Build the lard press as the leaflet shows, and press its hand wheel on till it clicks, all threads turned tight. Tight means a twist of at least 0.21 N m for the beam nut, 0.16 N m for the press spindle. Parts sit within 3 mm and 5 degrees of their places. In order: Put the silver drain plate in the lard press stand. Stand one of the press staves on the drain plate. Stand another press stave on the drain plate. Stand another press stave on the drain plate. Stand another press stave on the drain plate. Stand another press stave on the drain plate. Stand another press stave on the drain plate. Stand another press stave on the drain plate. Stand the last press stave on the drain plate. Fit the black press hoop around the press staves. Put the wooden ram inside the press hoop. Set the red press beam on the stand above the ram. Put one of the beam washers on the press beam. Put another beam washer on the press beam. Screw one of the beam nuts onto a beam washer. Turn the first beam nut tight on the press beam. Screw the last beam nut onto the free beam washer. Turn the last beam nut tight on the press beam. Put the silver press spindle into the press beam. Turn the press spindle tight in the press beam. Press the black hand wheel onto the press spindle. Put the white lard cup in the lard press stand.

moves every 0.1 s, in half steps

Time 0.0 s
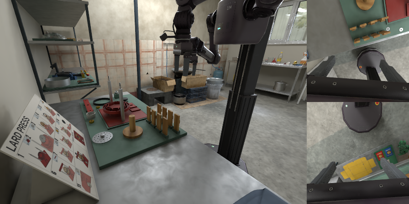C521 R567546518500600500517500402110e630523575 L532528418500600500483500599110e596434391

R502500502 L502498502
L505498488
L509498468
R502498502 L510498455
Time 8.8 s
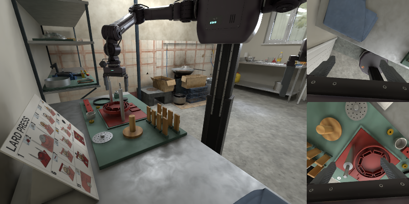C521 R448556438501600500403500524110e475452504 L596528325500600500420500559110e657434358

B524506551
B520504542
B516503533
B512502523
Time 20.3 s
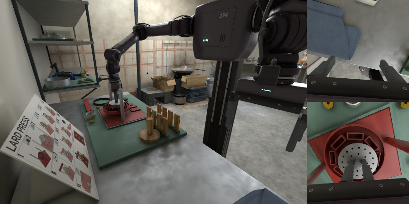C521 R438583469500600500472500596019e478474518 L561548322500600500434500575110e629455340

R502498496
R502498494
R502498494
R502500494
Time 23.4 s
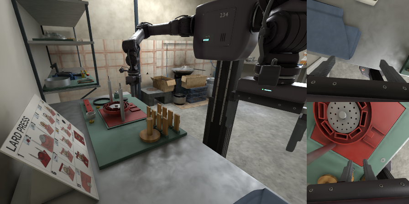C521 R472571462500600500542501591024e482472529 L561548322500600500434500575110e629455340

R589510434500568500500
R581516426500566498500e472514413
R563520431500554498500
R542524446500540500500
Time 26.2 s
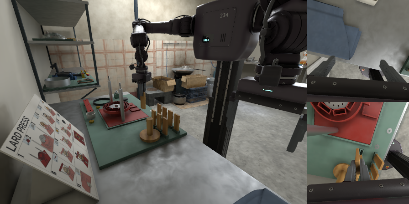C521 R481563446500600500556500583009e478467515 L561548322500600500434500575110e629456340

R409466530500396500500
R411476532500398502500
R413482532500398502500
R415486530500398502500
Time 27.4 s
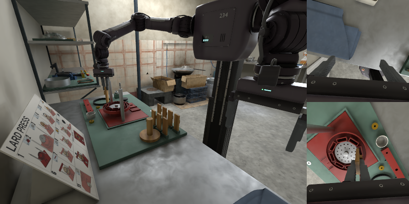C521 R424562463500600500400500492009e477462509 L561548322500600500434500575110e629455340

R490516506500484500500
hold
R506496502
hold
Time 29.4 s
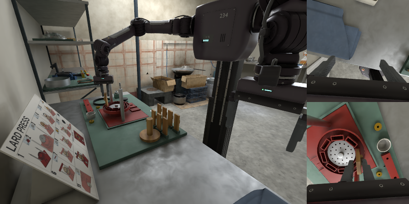C521 R423571464499600500401499484021e476468507 L561548322500600500434500575110e629455340

R504498500500500500503
R504476500
R504442502
R526422501500496500500
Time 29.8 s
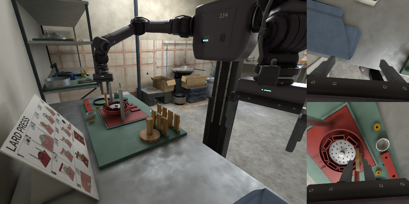C521 R423566464499600500401499485024e477466509 L561548322500600500434500575110e629455340

R562422499500492500500
R590438498500490500500
R608462493500488498500
R615482483500486498500
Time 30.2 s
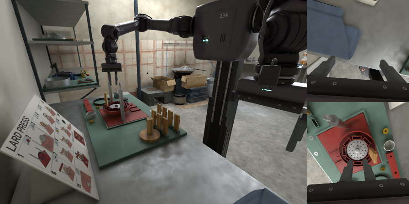C521 R441552463499600500403499477024e480461523 L561548322500600500434500575110e629455340

R617498473500484498500
R615508465502484498500
R612516459502484498500e491494476
R606520451500484500500
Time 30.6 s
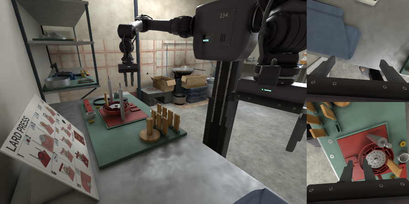C521 R466554456500600500406500465024e481461524 L561548322500600500434500575110e629455340

R602526445500484500500
R595534440500486498500
R589542434498486498500
R579550432498486500500e484514403
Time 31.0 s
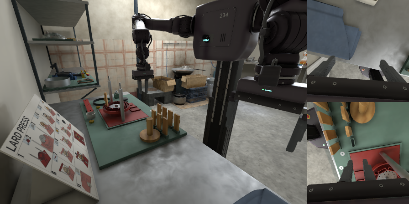C521 R487561442500600500411500454024e477462509 L561548322500600500434500575110e629455340

R571560435500488500500
R554562449500490500500
R533560468
R515542487498498498500
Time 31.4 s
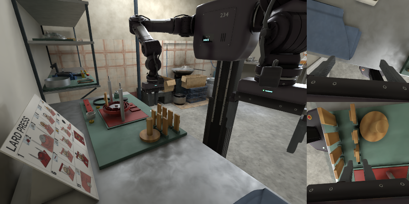C521 R499575431499600501415500448024e476469490 L561548321500600500434500575110e629455340

R504516500
hold
R500498504
hold
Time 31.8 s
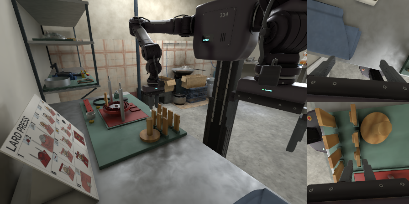C521 R500577430500600500415500448024e476470489 L561548322500600500434500575110e629455340

hold
hold
R500500504
hold
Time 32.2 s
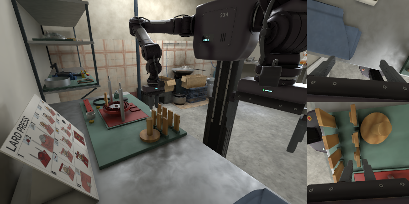C521 R500577430500600500415500448024e476470490 L561548322500600500434500575110e629455340

hold
hold
R498516502500500502500
R498532502
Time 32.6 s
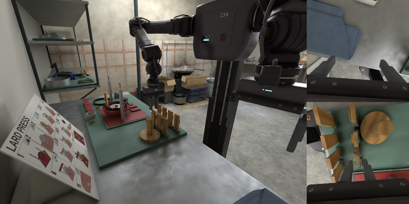C521 R500580431500600500415500448024e476471489 L561548322500600500434500575110e629455340

R500538502
R500534502498498500476
R500518502
R500504502500500500500
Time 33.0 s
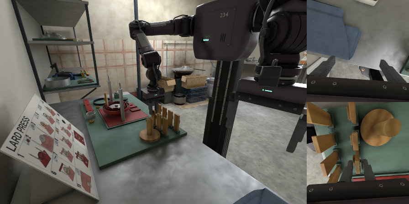C521 R499586430499600500415499447024e476475488 L561548322500600500434500575110e629455340

hold
hold
hold
R500496502
R500478502
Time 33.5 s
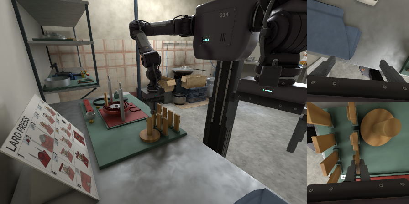C521 R499586430500600500415500447009e476475487 L561548322500600500434500575110e629455340

R500458504500502500500
R498436508500506500500
R491418514500514500500e497456530 Le494500500
R469412531500540500500e500456552
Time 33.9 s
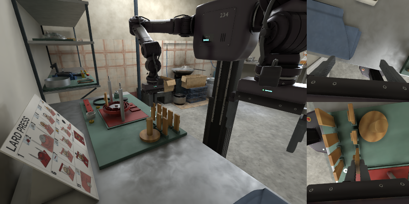C521 R498572431499600500412499452009e476467493 L561548322500600500434500575110e629455340

R450418550500568500500e503466576
R437434559500584500500
R427450561500594500500
R422466556500596500500
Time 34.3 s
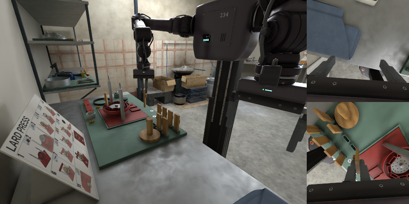C521 R487558441499600500400499502009e477463512 L561548322500600500434500575110e629455340

R420476548500596500500
R418482540502596500500
R418488536502596500500e505490514
R415494530500598500500e502486500
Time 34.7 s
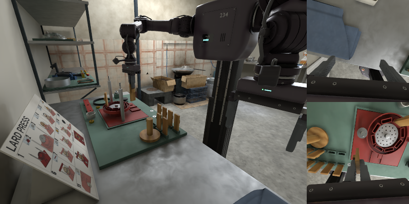C521 R468554451500600500428500570009e480463521 L561548322500600500434500575110e629455340

R413498524500598502500e497496488
R411504516500596502500e493502478
R408510508500596502500
R408520504500596502500
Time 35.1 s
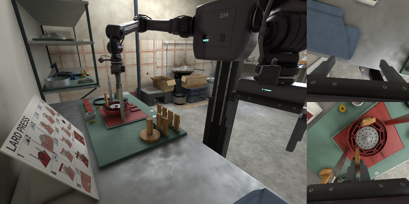C521 R445554456500600500505500600009e479463518 L561548322500600500434500575110e629455340

R412530498500590500500
R430538495500570502500
R456540496500546502500
R482524499500522502500
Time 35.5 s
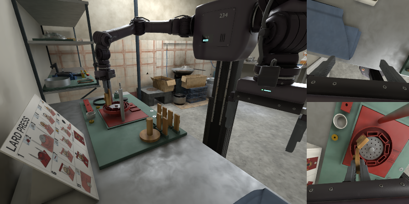C521 R429563455501600500556500583009e476468507 L560548322500600500434500575110e629455340

R498506500
R504498502
hold
hold
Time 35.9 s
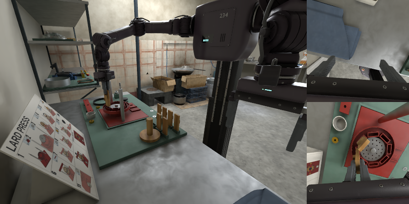C521 R429564455500600500558500581009e476469506 L561548322500600500434500575110e629455340

hold
hold
hold
hold
